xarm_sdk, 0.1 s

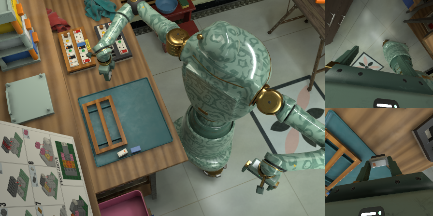R 307 -521 872, 1 0 -100, -85 -53 0, 48. L 329 379 987, 0 0 -100, 0 -100 0, 110. Base. Camera 823 264 2214, -36 -29 -89, -64 77 1
right.set_servo_cartesian([306.7, -521.2, 872.1, -179.7, -0.5, -57.9])
right.set_gripper_position(369)
left.set_servo_cartesian([329.5, 378.6, 987.4, 180.0, 0.1, 0.0])
left.set_gripper_position(850)
base.move(0.0, 0.0, 0.0)

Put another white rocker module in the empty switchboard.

right.set_servo_cartesian([263.1, -560.8, 871.5, -180.3, -0.6, -75.3])
right.set_gripper_position(285)
left.set_servo_cartesian([329.0, 378.7, 986.9, 180.0, 0.2, 0.0])
